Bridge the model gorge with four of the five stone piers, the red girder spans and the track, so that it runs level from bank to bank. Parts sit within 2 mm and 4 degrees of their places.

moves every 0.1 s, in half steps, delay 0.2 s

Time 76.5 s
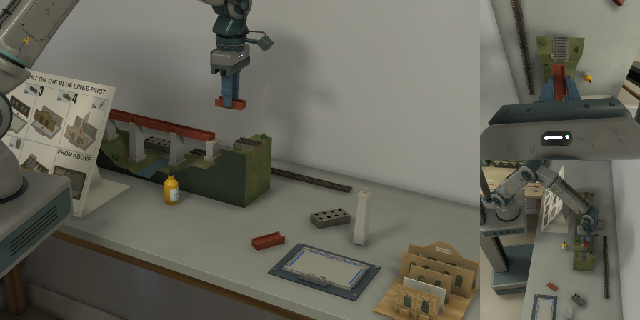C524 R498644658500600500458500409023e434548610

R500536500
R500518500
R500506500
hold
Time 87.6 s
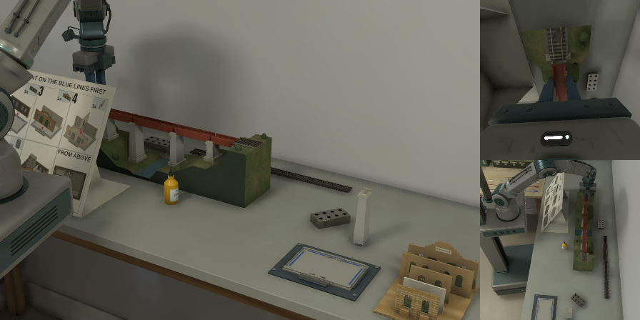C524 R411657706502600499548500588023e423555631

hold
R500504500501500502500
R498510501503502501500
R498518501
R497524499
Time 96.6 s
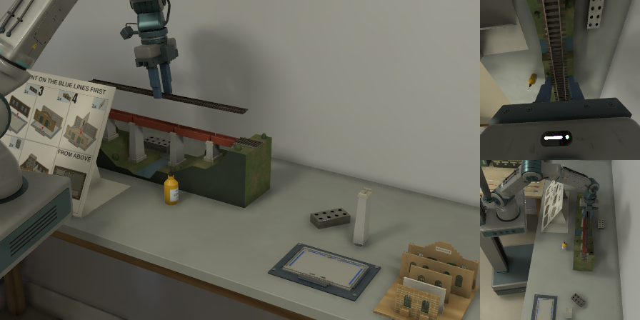C524 R456648682514599492549500587031e433548611

R500518500
R500506500
hold
hold
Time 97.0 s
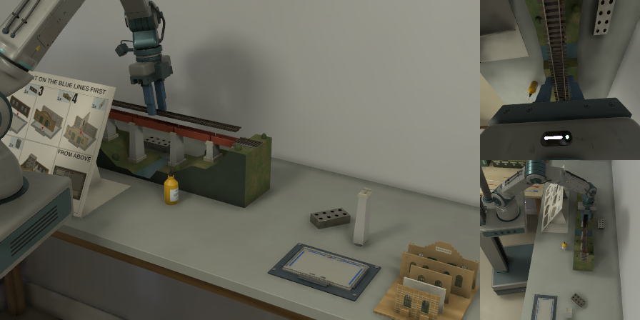C524 R454657682514599492549500587031e435551614

R500500500
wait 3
R502506499
R502514499
R502516499501500502500
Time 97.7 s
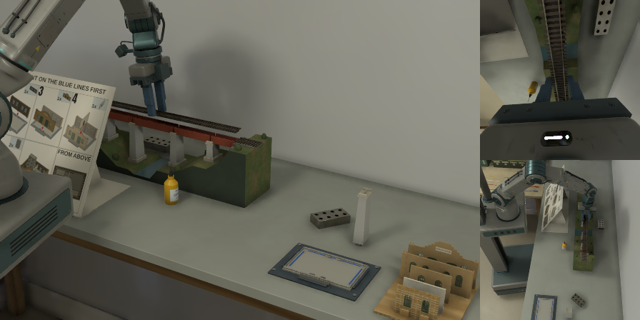C524 R454657682514599492549500587031e435551614

R500516500
R499514498
R500514500
R500508500
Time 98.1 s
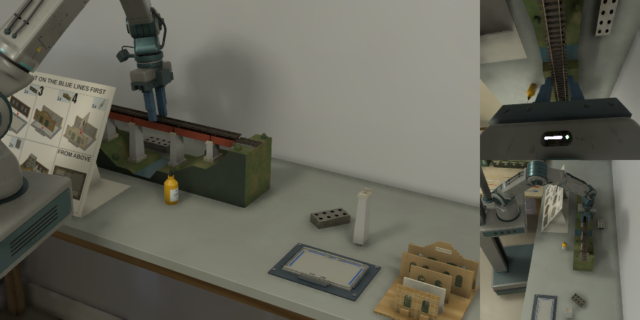C524 R454661682513599493549500587031e436552615

R500504500
hold
R500502500
hold
hold
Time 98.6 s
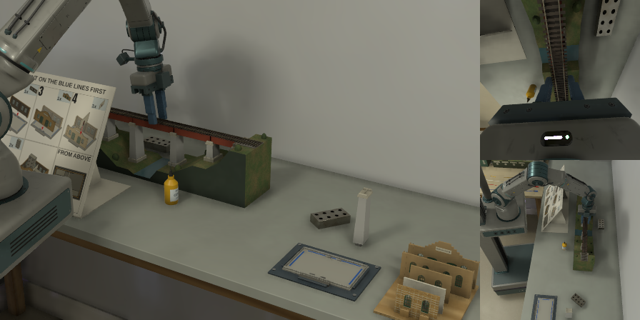C524 R454662682513599493549500587031e437553616

R500502500500500500517
hold
hold
hold
R500492500
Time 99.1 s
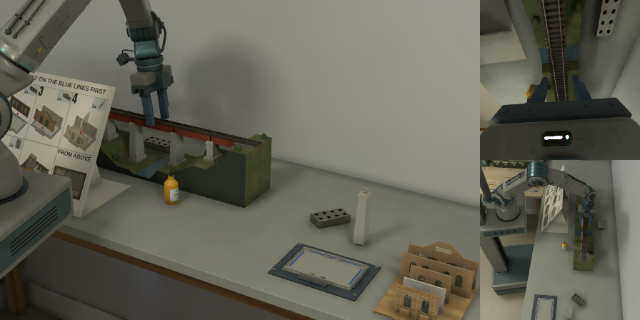C524 R454663682513599493549500587048e437553616

R500478500
R499454498
R498428496
R492410488
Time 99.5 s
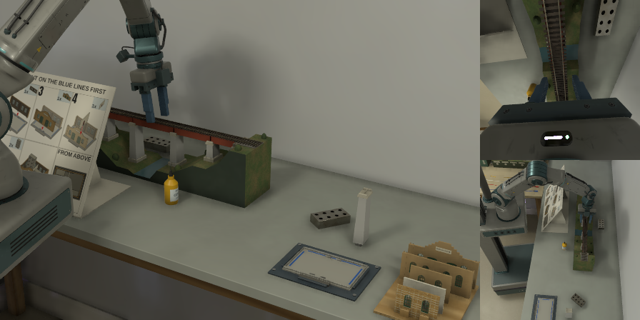C524 R454659682513599493549500587048e436552615

R483404473
R473412455
R464428444
R465450448
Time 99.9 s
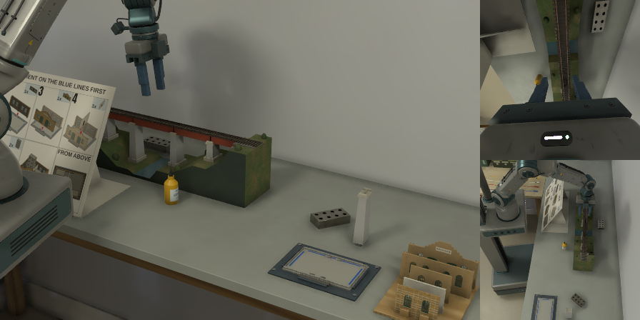C524 R451640678513599493548500587048e429543607

R476470461
R486486480
R497496493
R499500498
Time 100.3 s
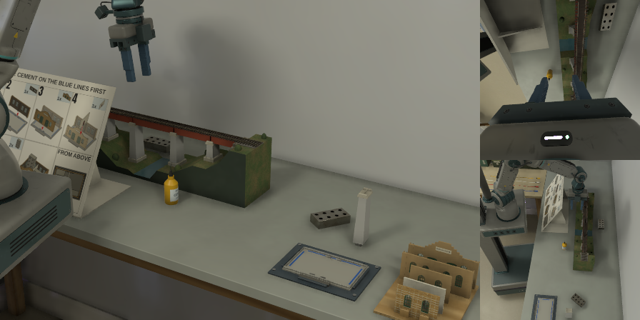C524 R445630668513599493548500587048e418534596

hold
hold
hold
hold
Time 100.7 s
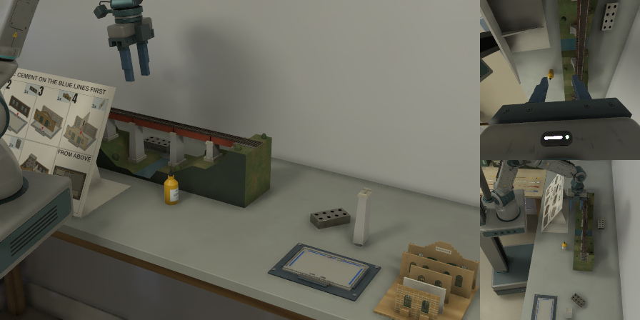C524 R444630667513599493548500587048e417533595

hold
hold
hold
hold
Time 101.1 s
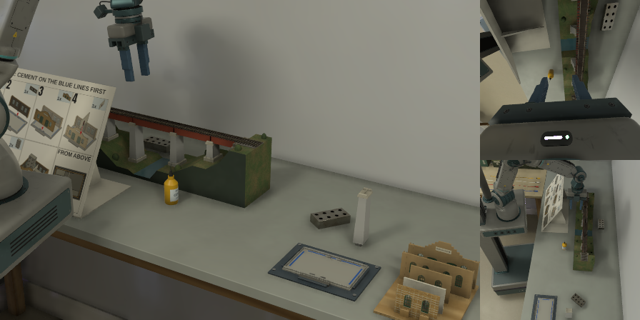C524 R444630667513599493548500587048e417533595

done
